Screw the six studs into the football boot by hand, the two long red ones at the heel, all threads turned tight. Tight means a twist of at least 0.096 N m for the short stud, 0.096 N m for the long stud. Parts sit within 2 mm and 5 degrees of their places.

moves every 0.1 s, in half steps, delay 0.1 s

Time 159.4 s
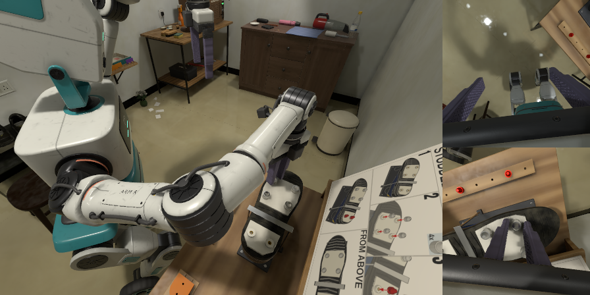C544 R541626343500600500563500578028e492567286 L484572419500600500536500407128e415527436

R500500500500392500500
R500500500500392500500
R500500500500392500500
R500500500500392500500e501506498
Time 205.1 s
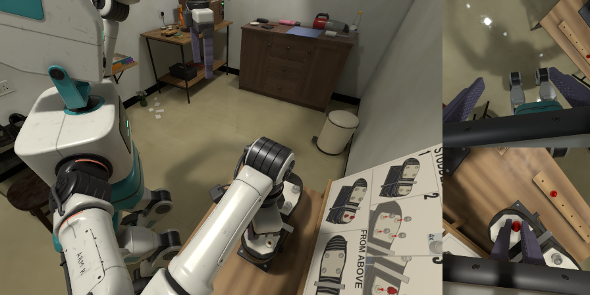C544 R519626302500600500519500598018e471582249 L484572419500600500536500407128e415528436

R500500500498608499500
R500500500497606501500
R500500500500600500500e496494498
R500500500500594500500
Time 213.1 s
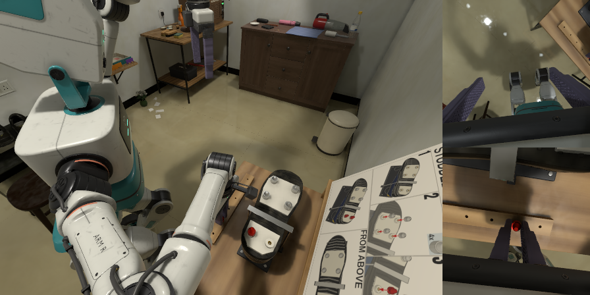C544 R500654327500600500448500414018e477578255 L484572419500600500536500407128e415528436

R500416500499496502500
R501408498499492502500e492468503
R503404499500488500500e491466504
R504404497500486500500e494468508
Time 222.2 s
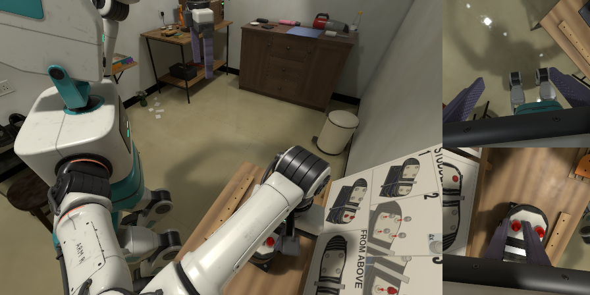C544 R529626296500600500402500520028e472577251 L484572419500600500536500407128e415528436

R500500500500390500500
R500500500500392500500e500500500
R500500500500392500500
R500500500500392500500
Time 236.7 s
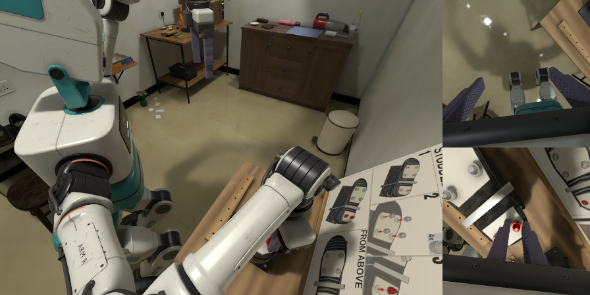C544 R530626296499600500521500402018e473578251 L484572419500600500536500407128e415527436

R500500500500500500492
hold
R500500500500500500492
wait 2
R500500500500536500500
R500500500500572500500
R500500500500592500500
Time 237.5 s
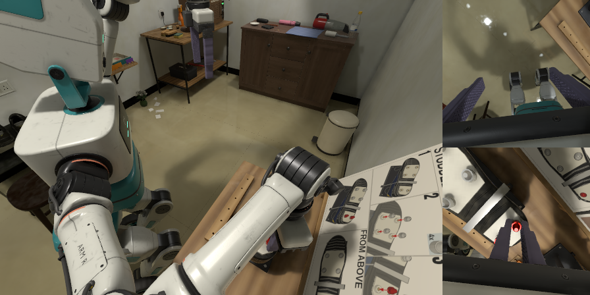C544 R530626296500600500494500400018e473578251 L484572419500600500536500407128e415527436

R500500500500602500500e495496497
R500500500500608500500
R500500500498608499500
R500500500500608500500
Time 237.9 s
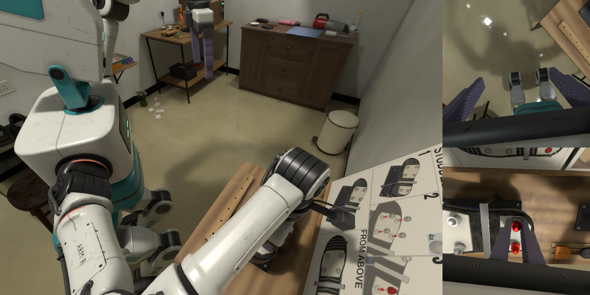C544 R530626296500600500424500435018e472578251 L484572419500600500536500407128e415528436

R500500500500608500500e497492501
R500500500500610500500
R500500500500610500500
R500500500499608502500
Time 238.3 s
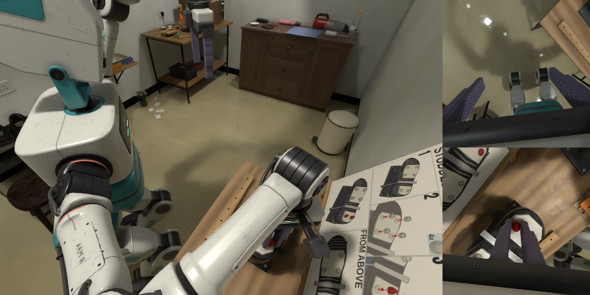C544 R530626296500600500401500514018e472577251 L484572419500600500536500407128e415528436

R500500500500608500500e499490502
R500500500500608500500
R500500500500608500500
R500500500500610500500
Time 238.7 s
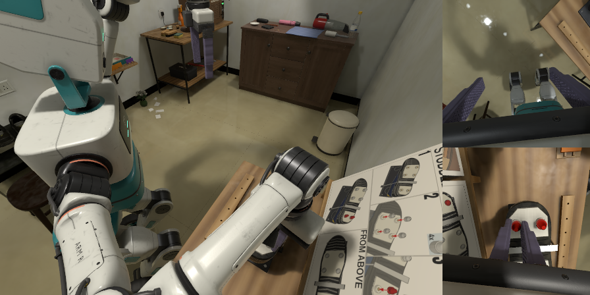C544 R530626296500600500444500583018e472576251 L484572419500600500536500407128e415528436

R500500500500610500500
R500500500500608500500e497492501
R500500500500608500500
R500500500500608500500
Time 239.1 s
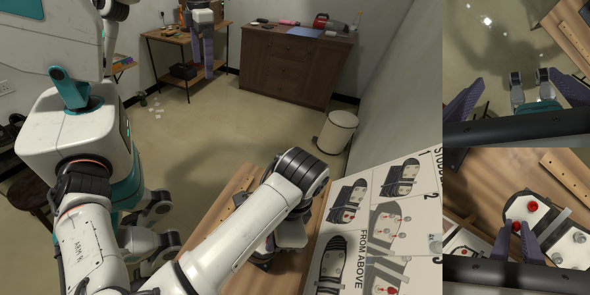C544 R530626296500600500534500594018e471575251 L484572419500600500536500407128e415528436

R500500500500608500500
R500500500500610500500e499492502
R500500500500610500500
R500500500499608502500
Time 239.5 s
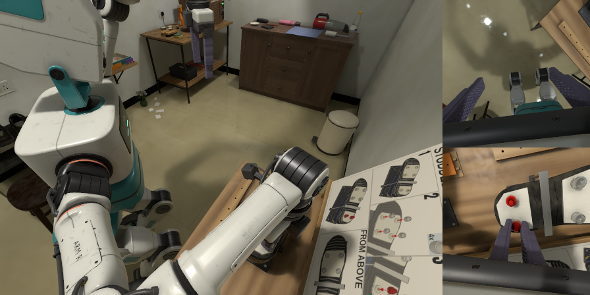C544 R530626296500600500588500547018e471574251 L484572419500600500536500407128e415528436

R500500500499606502500
R500500500500596500500e497492501
R500500500500580500510
R500500500500548500500
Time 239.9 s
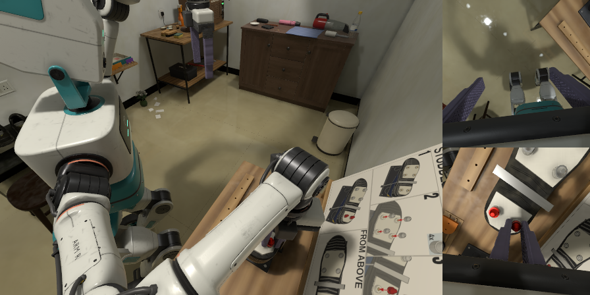C544 R530626296500600500597500477018e471573252 L484572419500600500536500407128e415528436

hold
hold
R500500500500494500500
R500500500500466500500
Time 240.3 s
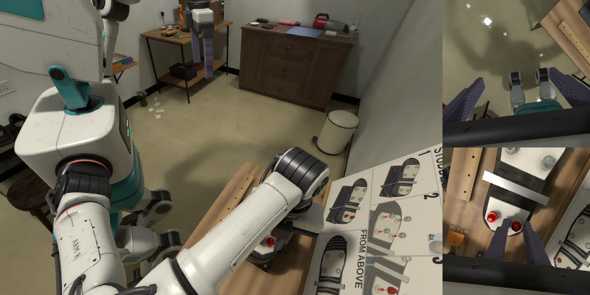C544 R530626296500600500596500471028e471573251 L484572419500600500536500407128e415528436

R500500500500432500500
R500500500500410500500
R500502500500398500500e500500500
R500500500500392500500
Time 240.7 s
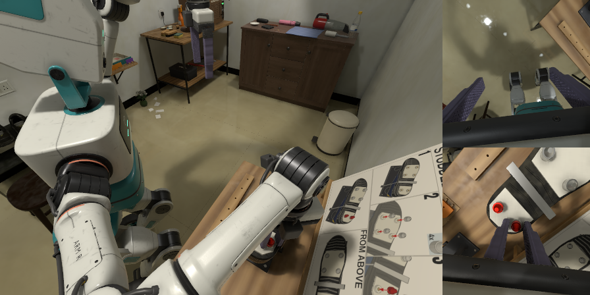C544 R530626296500600500594500534028e471574251 L484572419500600500536500407128e415528436

R500498500500390500500
R498500499500392500500
R500502500500392500500
R500500500501392498500e500498500
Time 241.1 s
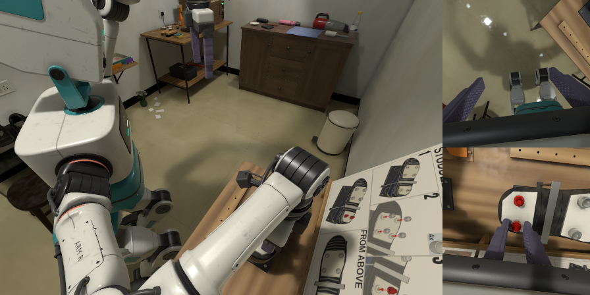C544 R530626296500600500537500593028e472576252 L484572419500600500536500407128e415528436

R500500500500392500500
R500500500500390500500
R500500500500392500500
R500500500502392501500
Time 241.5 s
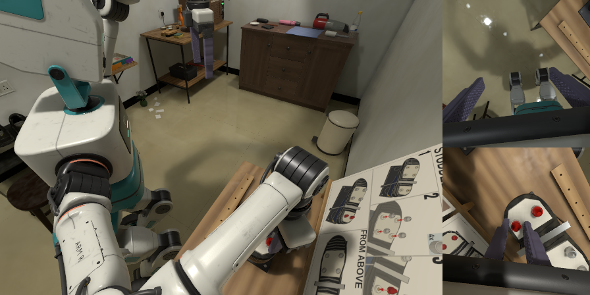C544 R530626296500600500456500590028e472576251 L484572419500600500536500407128e415528436

R500500500502392501500e498500499
R500500500500392500500
R500500500501390498500
R500502500500390500500
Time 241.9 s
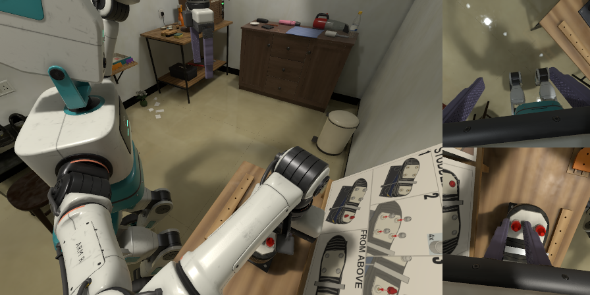C544 R529626296500600500404500527028e472577251 L484572419500600500536500407128e415528436

R500500500500392500500e500500500
R500500500500392500500
R500500500500392500500
R500500500500392500500
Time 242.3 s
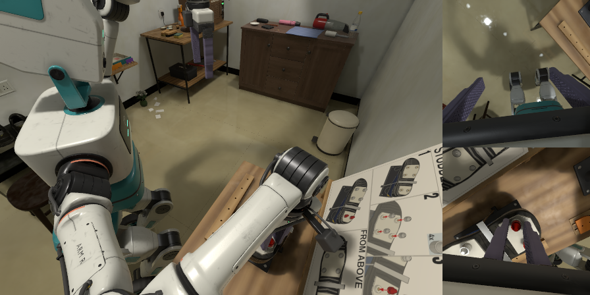C544 R529626296500600500415500447028e472578251 L484572419500600500536500407128e415528436

R500500500500392500500e500498500
R500500500500392500500
R500498500500392500494
R501500498500404500500
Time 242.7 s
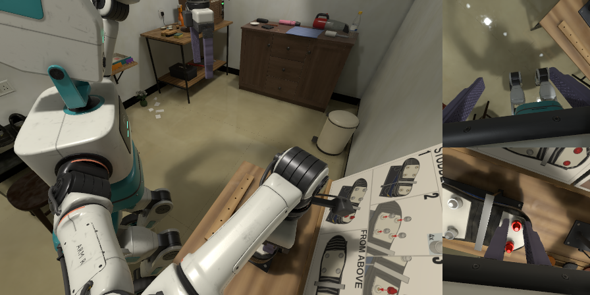C544 R529626296500600500483500402028e472578251 L484572419500600500536500407128e415527436

R500500500500420500500
R498500499500452500500
hold
hold
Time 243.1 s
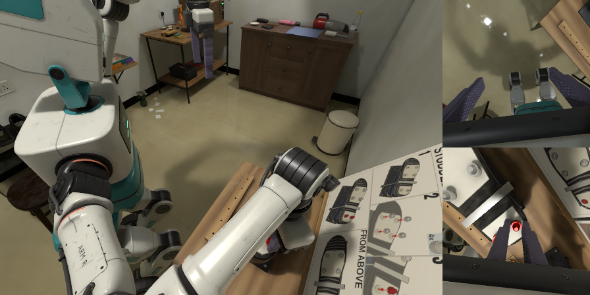C544 R529626296500600500521500402022e473579251 L484572419500600500536500407128e415527436

R502500501500502500491
hold
R500500500500500500500
R500500500500500500492
R500500500500500500492
hold
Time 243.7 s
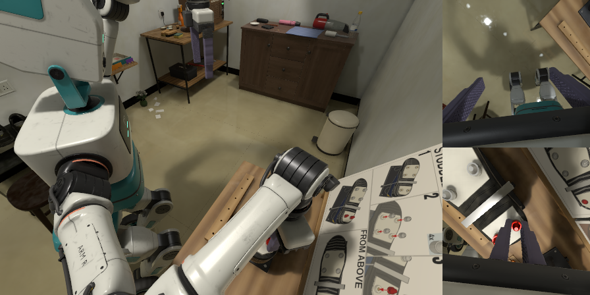C544 R529626296500600500521500402018e473579251 L484572419500600500536500407128e415527436

hold
R500500500500532500500e497492501
R500500500500566500500
R500500500500588500500
R500500500500600500500
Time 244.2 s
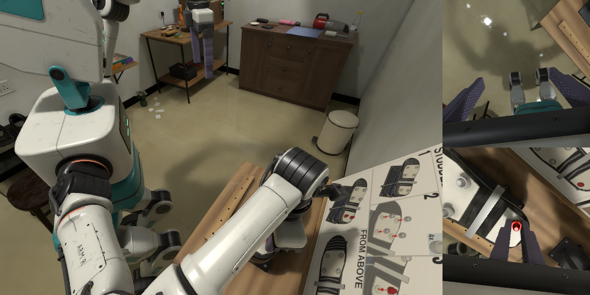C544 R529626296500600500468500405018e472578251 L484572419500600500536500407128e415528436

R501500498500606500500
R501500498499606502500e499492502
R501500498499606502500
R501500498500608500500
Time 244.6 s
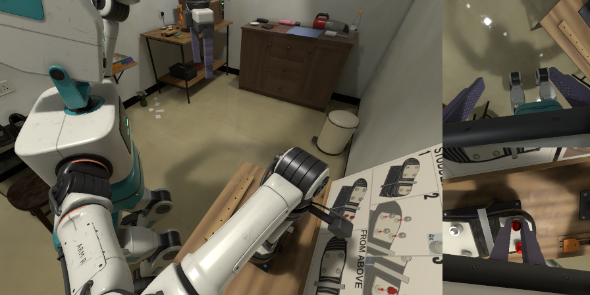C544 R529626296500600500414500449018e472577251 L484572419500600500536500407128e415528436

R501500498498608499500
R499500497497608501500e499490502
R499500497499606502500
R499500497500606500500
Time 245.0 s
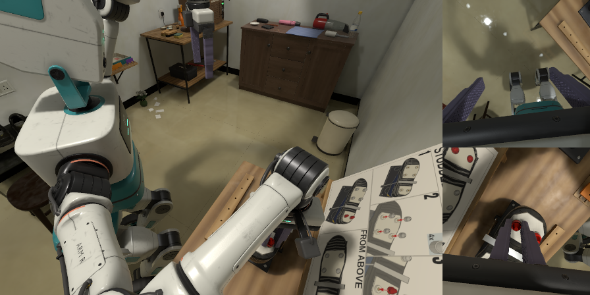C544 R530626296500600500404500529018e472577251 L484572419500600500536500407128e415528436

R499500497499608502500
R498500499499608502500e499494502
R498500499499606502500
R498500499499606502500
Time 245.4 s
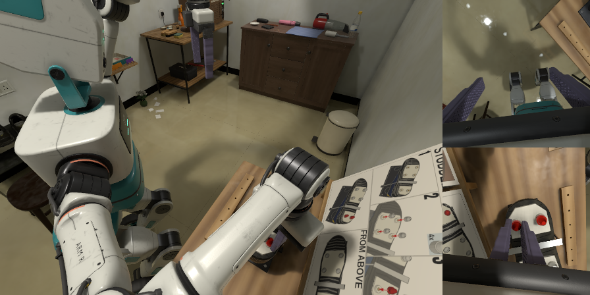C544 R530626296500600501456500590018e472576251 L484572419500600500536500407128e415528436

R496500498499606502500e496496498
R498500499500606500500
R498500499499608502500
R497500501499608502500e499492502
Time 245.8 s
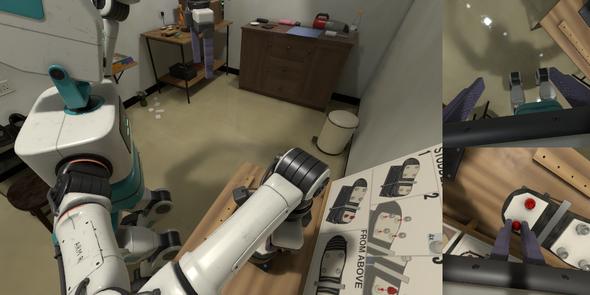C544 R530626296500600500546500589018e472576251 L484572419500600500536500407128e415528436

R497500501499606502500
R497500501499604502500
R497500501499600502500
R497500501499594502500e497492501
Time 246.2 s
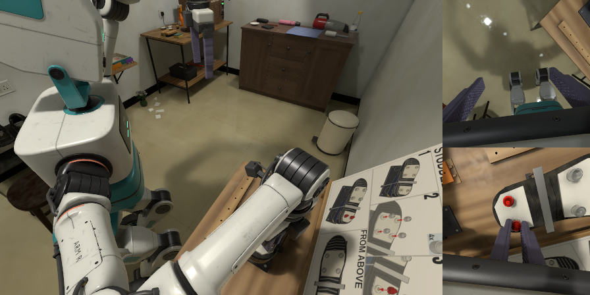C544 R530626296500600500592500539018e471575251 L484572419500600500536500407128e415527436

R500500500500584500500
R500500500500574500500
R498500499499564502500
R498500499499554502500
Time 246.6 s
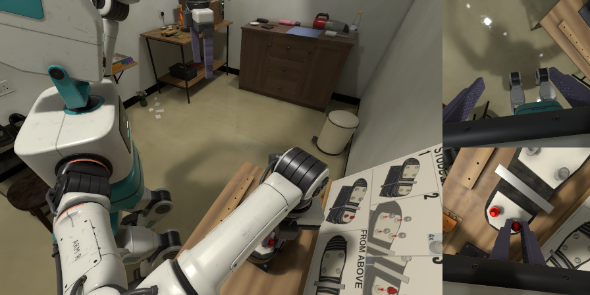C544 R530626296500600500599500483018e471574251 L484572419500600500536500407128e415527436

R498500499500532500500
hold
hold
R500500500500500500517
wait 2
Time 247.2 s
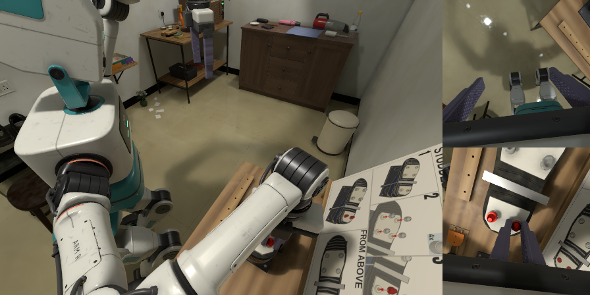C544 R530626296500600500595500469018e471574251 L484572419500600500536500407128e415527436

hold
hold
hold
hold
R500490500
